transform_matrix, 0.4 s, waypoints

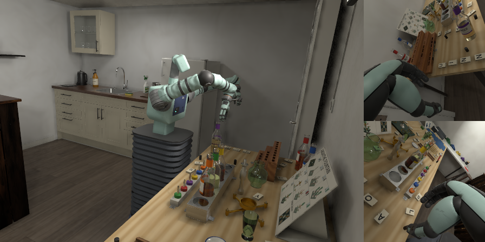R 412 -3 1099, 0 0 -100, -6 -100 0, 44, tips 13 11 104, 18 68 105, 3 68 105. L 383 467 1128, 0 0 -100, -63 77 0, 44, tips 13 -11 104, 18 -68 106, 4 -67 106. Base. Camera 774 -1448 1448, -40 88 -25, 90 43 6
right matrix: 0.998 -0.058 0.002 0.412 -0.058 -0.998 -0.005 -0.003 0.003 0.005 -1.000 1.099; gripper: 0.044; thumb: 0.013 0.011 0.104; index: 0.018 0.068 0.105; middle: 0.003 0.068 0.105
left matrix: -0.774 -0.634 0.001 0.383 -0.634 0.774 0.002 0.467 -0.002 0.001 -1.000 1.128; gripper: 0.044; thumb: 0.013 -0.011 0.104; index: 0.018 -0.068 0.106; middle: 0.004 -0.067 0.106
base: 0.000 0.000 0.000

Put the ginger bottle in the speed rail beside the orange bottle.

right matrix: 0.876 -0.482 -0.005 0.382 -0.482 -0.876 -0.003 0.037 -0.003 0.005 -1.000 1.096; index: 0.017 0.069 0.105; middle: 0.004 0.067 0.105
left matrix: -0.774 -0.634 0.001 0.383 -0.634 0.774 0.001 0.467 -0.002 0.000 -1.000 1.128
